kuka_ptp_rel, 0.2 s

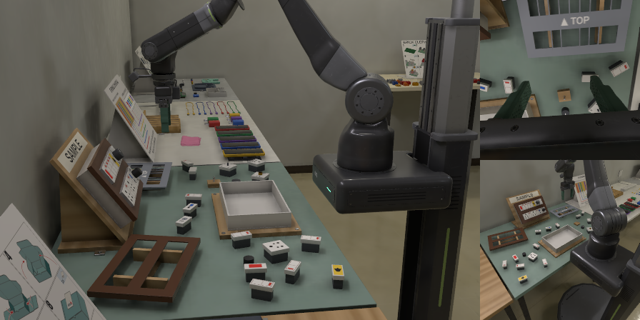R joints 19 47 71 0 62 -16, 586 -246 197, -1 0 -100, -5 -100 0, 82. Torso joints 506. Base. Camera 552 1292 544, -11 -95 -29, -99 12 -1

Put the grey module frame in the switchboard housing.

PTP_REL {A1 1.34, A2 6.41, A3 -6.22, A4 -0.09, A5 -0.21, A6 -1.03}
